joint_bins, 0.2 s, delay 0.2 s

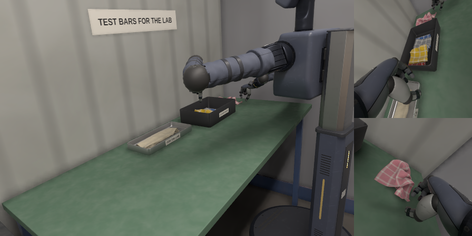R joints 60 62 -87 97 14 -40 79, 616 -345 47, 29 -3 -96, 95 -7 29, 17, tips 15 25 124, 15 69 125, 7 44 74, -10 40 66, -21 39 59. L joints 68 78 -67 126 83 -57 7, 447 251 203, 0 0 -100, -76 66 0, 20, tips 15 -23 124, 15 -72 126, 7 -43 74, -10 -41 66, -22 -39 60. Torso joints 724. Base. Camera -492 1146 530, 75 -58 -31, -63 -77 -9

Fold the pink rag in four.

154 118 100 103 203 146 57 32 128 128 129 128 128 129 128 128 128 128 128 128 128 128 128 128 128 128 128 128 128 128 53 128 128 128 128 128 128 128 128 128 128 128 128 128 128 128 128 128 128 128
